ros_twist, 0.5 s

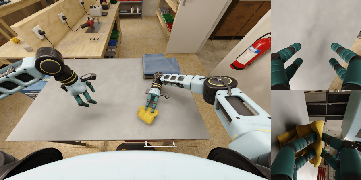R 326 -79 175, -91 36 -19, -18 7 98, 2, tips 19 -4 128, 19 15 130, -19 12 130, -19 -7 127. L 356 229 266, 0 -14 -99, -94 -34 5, 58, tips 19 37 131, 19 -37 131, -19 -37 131, -19 38 131. Base. Head 0 55. Camera 126 1 661, 57 0 -82, 0 -100 0

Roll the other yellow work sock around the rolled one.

right_twist: {linear: {x: 0.031, y: -0.005, z: -0.016}, angular: {x: -0.12, y: -0.33, z: 0.06}}
right_gripper: {position: 0.000}
right_thumb: {thumb_x: 0.000, thumb_y: 0.000, thumb_z: 0.000}
right_index: {index_x: 0.000, index_y: 0.000, index_z: 0.000}
right_middle: {middle_x: 0.000, middle_y: 0.000, middle_z: 0.000}
right_ring: {ring_x: 0.000, ring_y: 0.000, ring_z: 0.000}
left_twist: {linear: {x: 0.000, y: 0.000, z: 0.000}, angular: {x: 0.00, y: 0.00, z: 0.00}}
left_gripper: {position: 0.058}
left_thumb: {thumb_x: 0.000, thumb_y: 0.000, thumb_z: 0.000}
left_index: {index_x: 0.000, index_y: 0.000, index_z: 0.000}
left_middle: {middle_x: 0.000, middle_y: 0.000, middle_z: 0.000}
left_ring: {ring_x: 0.000, ring_y: 0.000, ring_z: 0.000}
cmd_vel: {linear: {x: 0.000, y: 0.000}, angular: {z: 0.000}}
head: {pan: 0.00, tilt: 0.00}
